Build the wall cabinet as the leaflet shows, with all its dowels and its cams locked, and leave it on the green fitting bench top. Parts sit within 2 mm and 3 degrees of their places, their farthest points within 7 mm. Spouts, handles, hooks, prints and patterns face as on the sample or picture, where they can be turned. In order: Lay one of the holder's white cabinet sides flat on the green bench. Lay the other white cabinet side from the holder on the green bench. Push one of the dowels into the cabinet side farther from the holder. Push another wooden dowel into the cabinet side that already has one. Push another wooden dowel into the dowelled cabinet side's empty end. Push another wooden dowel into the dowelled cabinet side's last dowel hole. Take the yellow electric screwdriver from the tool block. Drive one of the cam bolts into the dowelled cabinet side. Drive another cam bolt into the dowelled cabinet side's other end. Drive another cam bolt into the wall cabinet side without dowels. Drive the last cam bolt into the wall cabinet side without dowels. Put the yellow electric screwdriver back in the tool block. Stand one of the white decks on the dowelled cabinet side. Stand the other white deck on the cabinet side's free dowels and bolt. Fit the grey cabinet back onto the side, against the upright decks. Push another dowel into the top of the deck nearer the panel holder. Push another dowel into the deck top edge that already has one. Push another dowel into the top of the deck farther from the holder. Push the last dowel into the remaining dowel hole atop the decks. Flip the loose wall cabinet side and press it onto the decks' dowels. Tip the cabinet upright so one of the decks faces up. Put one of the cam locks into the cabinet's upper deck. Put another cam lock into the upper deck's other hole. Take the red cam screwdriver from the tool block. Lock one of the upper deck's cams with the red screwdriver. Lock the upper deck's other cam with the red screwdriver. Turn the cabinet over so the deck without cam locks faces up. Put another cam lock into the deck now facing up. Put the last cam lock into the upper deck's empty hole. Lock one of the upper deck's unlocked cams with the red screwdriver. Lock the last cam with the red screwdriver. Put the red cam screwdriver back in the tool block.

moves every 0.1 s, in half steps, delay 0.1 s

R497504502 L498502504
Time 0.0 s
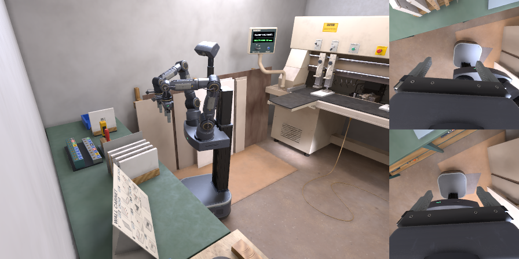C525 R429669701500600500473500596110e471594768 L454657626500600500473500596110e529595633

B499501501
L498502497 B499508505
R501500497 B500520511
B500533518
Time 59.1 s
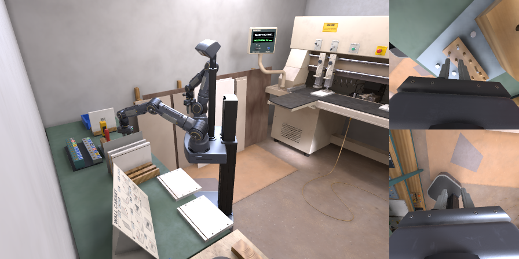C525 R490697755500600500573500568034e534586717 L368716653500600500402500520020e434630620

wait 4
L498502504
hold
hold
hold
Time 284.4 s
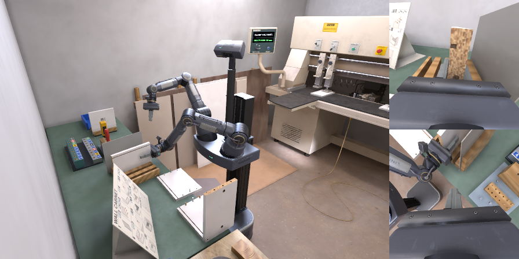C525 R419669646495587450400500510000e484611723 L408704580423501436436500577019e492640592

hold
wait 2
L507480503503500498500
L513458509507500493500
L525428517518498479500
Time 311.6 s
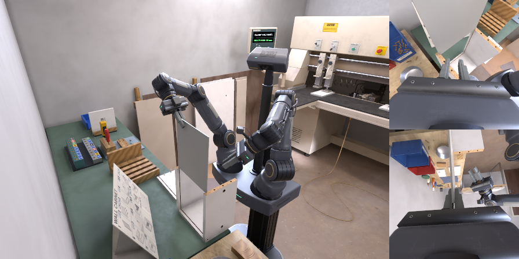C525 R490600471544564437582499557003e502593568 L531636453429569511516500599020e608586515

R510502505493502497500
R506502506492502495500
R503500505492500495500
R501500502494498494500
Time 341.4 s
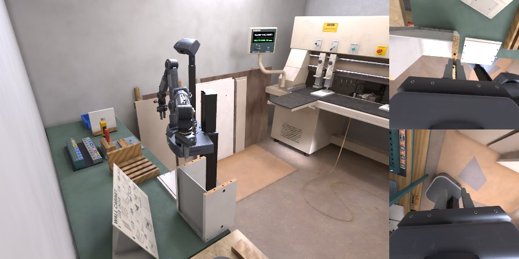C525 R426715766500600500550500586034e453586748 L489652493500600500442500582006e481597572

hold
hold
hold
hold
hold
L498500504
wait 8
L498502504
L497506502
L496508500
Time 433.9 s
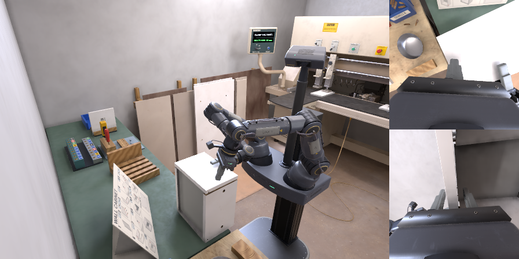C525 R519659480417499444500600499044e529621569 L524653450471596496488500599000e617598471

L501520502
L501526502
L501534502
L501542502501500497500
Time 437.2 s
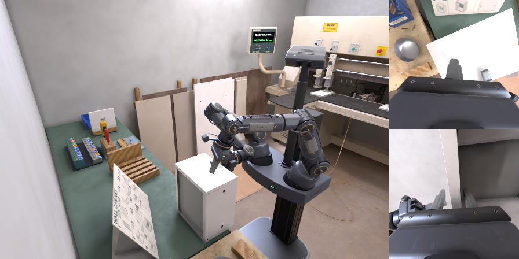C525 R519658480417499444500600499044e529621569 L516649460467594495485500599000e613598476

L438498593499494513500
L440500592497494514500
L440500589497494514500
L444500584499494513500
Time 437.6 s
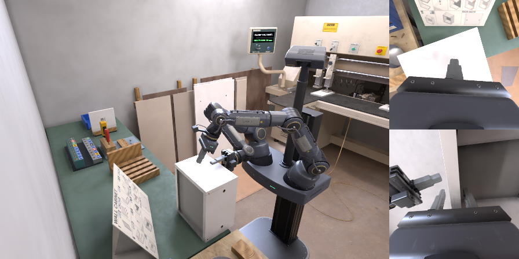C525 R519658480417499444500600499044e529621569 L503649480459591491480501598000e605600486

L454506569499496510500
L470520547500498507500
L488532522
L499532506
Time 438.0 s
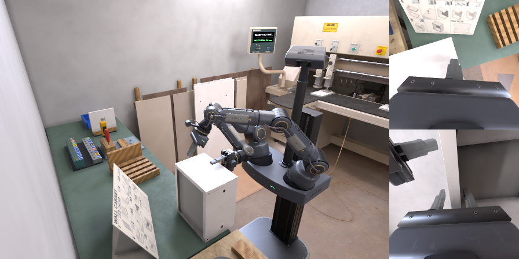C525 R519659480417499444500600499044e529621568 L492651495453588489477500597000e598604496

L503526501
L503522498
L503524498
L503534498
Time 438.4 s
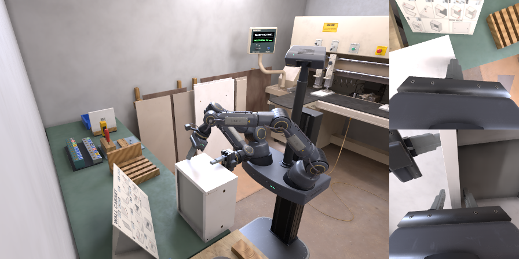C525 R519659480417499444500600499044e529621568 L492656496452587489477500597000e598604496

L503542498
L503550498
L505556497
L505556497
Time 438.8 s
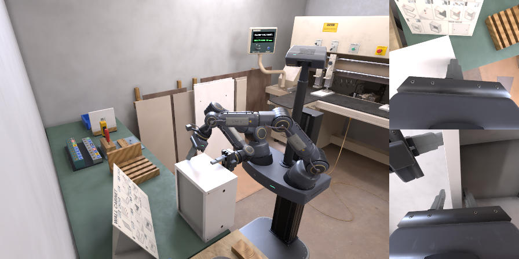C525 R520658480417499444500600499044e529621568 L491656496450586489477499597000e599603495

hold
hold
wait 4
L505564497
L505570497
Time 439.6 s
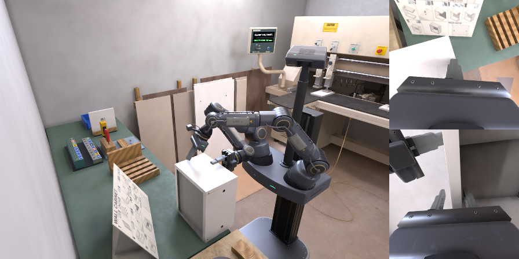C525 R520658480417499444500600499044e529621568 L491656496448585489477499597000e599603495

hold
hold
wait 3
R496504498 L505550497
R494506499 L505528497
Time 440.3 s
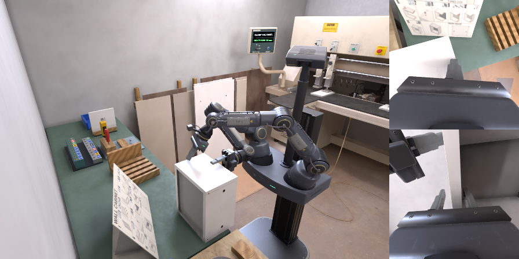C525 R520658480417499444500600499044e529621568 L491656496447584489477499597000e599603495

R497504499 L505490497
R502500499500500500460 L512452497
R506498501500500500460 L536424497
R507496503500500500460 L563424496
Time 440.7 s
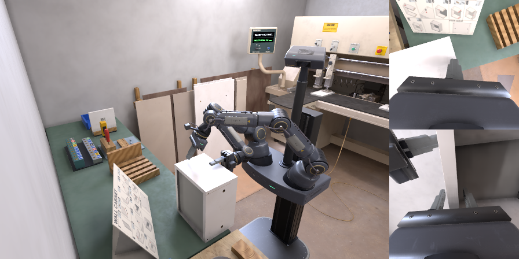C525 R518660479417500444500600499044e529622568 L492653495453587489477500597000e598604496

R506498501501500502464 L581430490
L587434488
L589438484499498498500
L588448475501496497520
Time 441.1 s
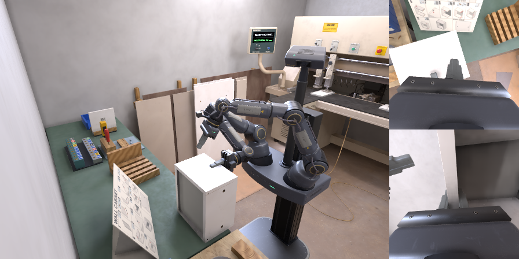C525 R519660480417500444500600500018e529621568 L507637494453587489477500597000e613593493

L589460461502494496500
R502496499500500500500 L588472445503492493500
L581490430504490491500
L573504421504488488500
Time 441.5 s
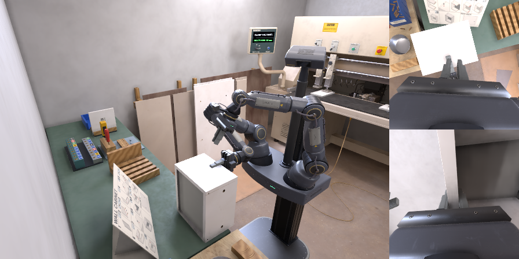C525 R519660480417500444500600500018e528621568 L523629487455588488474500597014e630587488

L571508418504486488500
L570510419505486490500
L572512415505486490500
L574512414504486488500
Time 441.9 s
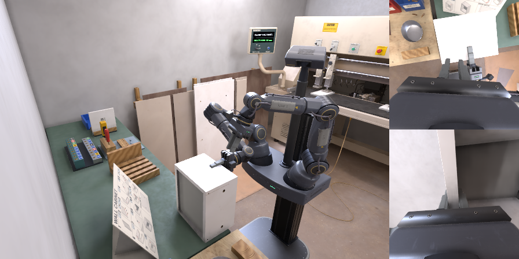C525 R519660480417500444500600500018e528621568 L541629468464592487464499593020e640585482

L571510418504486488500
L570508419504486491500
L570510416504484491500
L570510419505486490500
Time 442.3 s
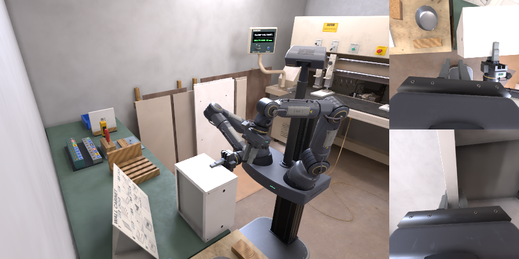C525 R519660480417500444500600500018e528621568 L556632449472595487454499589020e647585478

L566510421505486490500
L562508426504488491500
L550506445502490492500
L535504462501492494500
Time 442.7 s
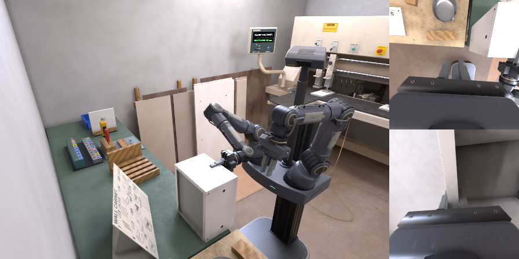C525 R519660480417500444500600500018e528621568 L570634432481597489445499584020e650586475

L519502481
hold
hold
hold
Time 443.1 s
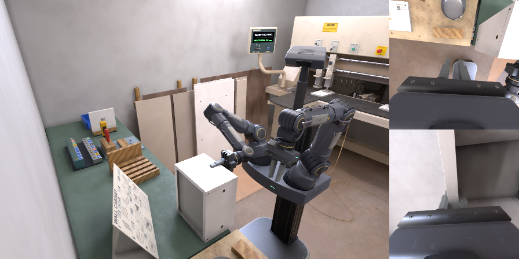C525 R519660480417500444500600500018e528621568 L574635426484598489442500582020e650586475

hold
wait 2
L499500503
hold
L501498502
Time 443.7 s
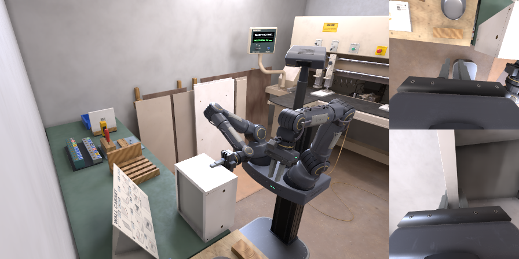C525 R519660480417500444500600500018e528621568 L574635427484598489442500582020e650586475

hold
R501496502
R492490514495500496500
R481482531487500491500
R467476549480502487500
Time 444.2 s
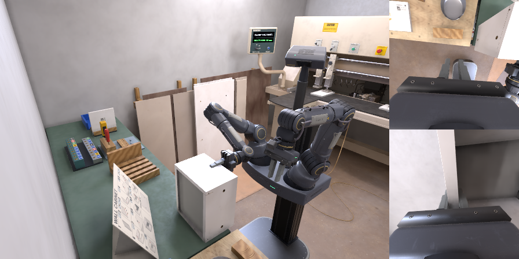C525 R519660480418500443500600500018e528621570 L574635426484598489442500582020e650586475

R457472563473504484500e494494581
R446474576469504481500e499494600
R438476586467506478500e509494612
R436482590465506477500
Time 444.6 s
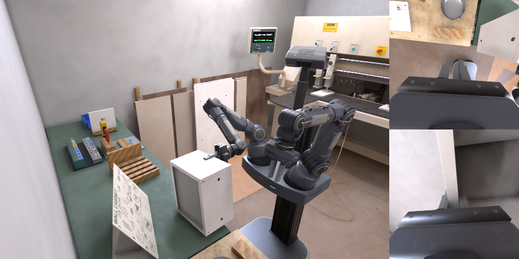C525 R511655492419500441511598485018e528618588 L574635426483598489442500582020e650586475

R437490591464506476500
R437498591464506476500
R439506590465506477500
R439514590466506476500e522536595
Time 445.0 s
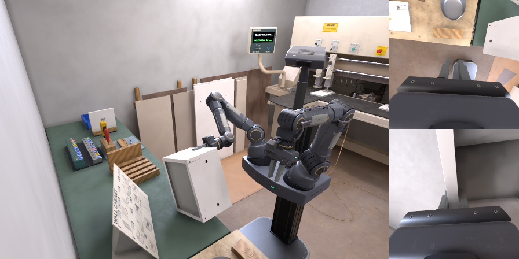C525 R498654510419500441527589463018e534618613 L574635427484598489442500582020e650587475

R442522588466504476500
R445530586465504477500
R450536583467504478500
R453542576467502478500
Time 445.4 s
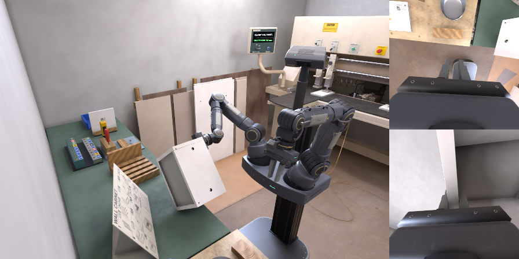C525 R484659529418501442540572443018e540627634 L574635427484598489442500582020e650586475

R452550575466502476500
R455556571466502476500
R459562566467502478500
R462566559467500478500
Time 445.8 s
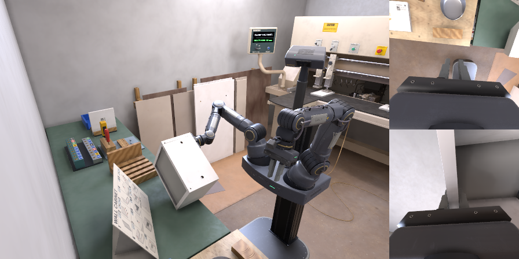C525 R473670545418500443550549428018e545648650 L574635427484598489442500582020e650586475

R464570556467500478500
R468576551469500477500
R473574543470500479500
R484566527472500482500
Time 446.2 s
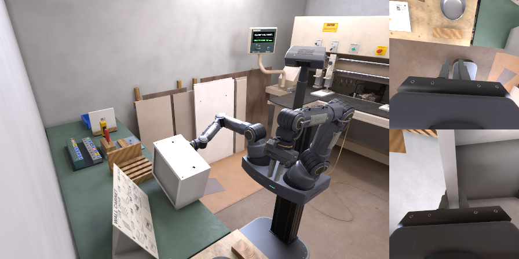C525 R464686558418500443556522420018e554676657 L574635427484598488442500582020e650586475

R497552507479500485500
R517530475487500491500
R537508439493498497500
R548496418e461492479
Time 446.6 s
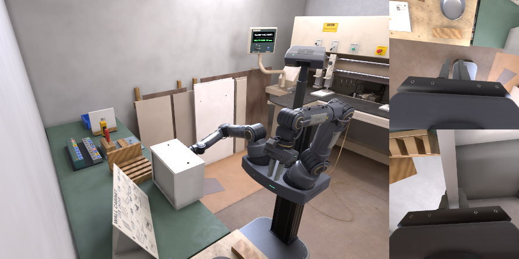C525 R462699563417500445555503417018e560695656 L574634428484598488443500582020e650586475

R552494413e458496474
R554492417500492500500
R556492416
R557492415
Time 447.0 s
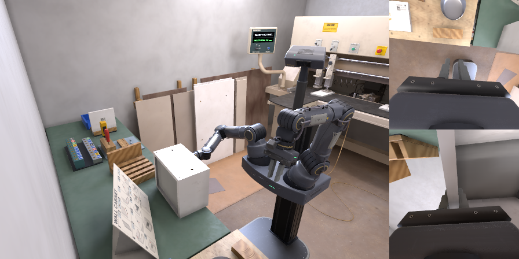C525 R470700548415500448552502415018e552695651 L574635427484598488442500582020e650587474

R557494415
R559494414499488498500
R557494415
R559494414
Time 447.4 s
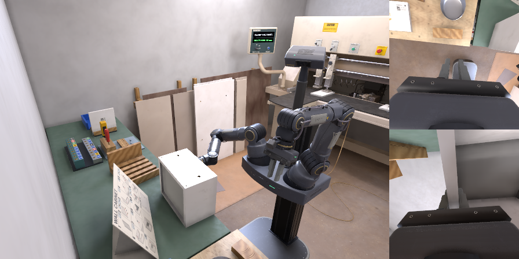C525 R479700534414500449551502414018e543700641 L574635427484598488442500582020e650587475

R559494416
R556492420500488500500
R552494428
R539498450497488499500
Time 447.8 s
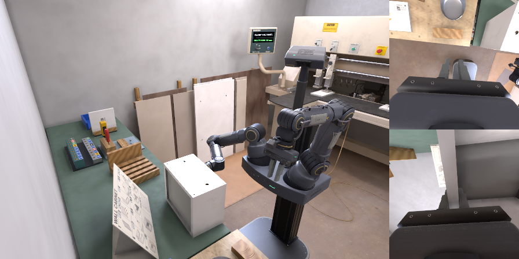C525 R488700519414500449551502414018e536706627 L574635427484598488442500582020e650587475

R524502471496488498500
R517498485
hold
hold
